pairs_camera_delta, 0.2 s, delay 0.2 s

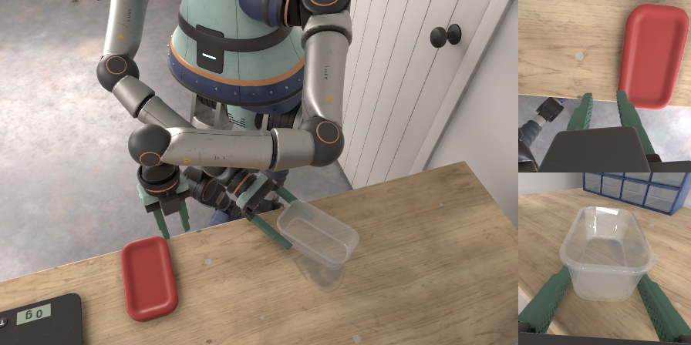R 82 121 897, 77 64 -9, -59 64 -49, 76. L -164 111 825, 2 67 74, -89 35 -29, 30. Camera 807, 0 -60 -80

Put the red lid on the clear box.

R: position x=+0 y=+1 z=+1 rotation rx=+0.0 ry=-0.1 rz=+0.0 grip=-9 | L: position x=-93 y=+15 z=-3 rotation rx=-0.8 ry=+5.9 rz=+5.5
